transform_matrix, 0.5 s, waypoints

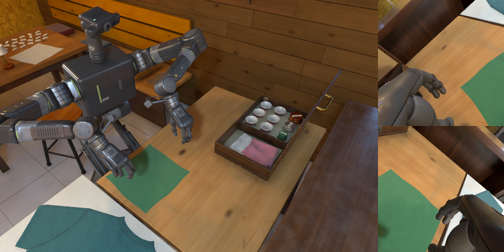R 503 -211 123, -1 6 -100, 97 23 0, 44, tips 15 17 124, 24 76 126, 6 76 125, -10 40 66, -22 39 59. L 530 55 137, -1 -4 -100, -100 3 1, 43, tips 15 -18 124, 24 -76 126, 6 -76 125, -10 -40 66, -22 -39 60. Base. Camera 1129 -452 899, -54 51 -67, 70 72 -2
right matrix: -0.226 0.974 -0.015 0.503 0.972 0.226 0.059 -0.211 0.061 -0.001 -0.998 0.123; gripper: 0.044; thumb: 0.015 0.017 0.124; index: 0.024 0.076 0.126; middle: 0.006 0.076 0.125; ring: -0.010 0.040 0.066; little: -0.022 0.039 0.059
left matrix: -0.029 -1.000 -0.007 0.530 -0.999 0.029 -0.043 0.055 0.044 0.006 -0.999 0.137; gripper: 0.043; thumb: 0.015 -0.018 0.124; index: 0.024 -0.076 0.126; middle: 0.006 -0.076 0.125; ring: -0.010 -0.040 0.066; little: -0.022 -0.039 0.060
base: 0.000 0.000 0.000

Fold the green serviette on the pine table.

right matrix: -0.217 0.976 -0.016 0.503 0.974 0.218 0.061 -0.210 0.063 -0.002 -0.998 0.107; index: 0.023 0.077 0.126; ring: -0.010 0.041 0.066; little: -0.021 0.039 0.059
left matrix: -0.068 -0.998 -0.003 0.488 -0.996 0.068 -0.057 -0.010 0.058 -0.001 -0.998 0.107
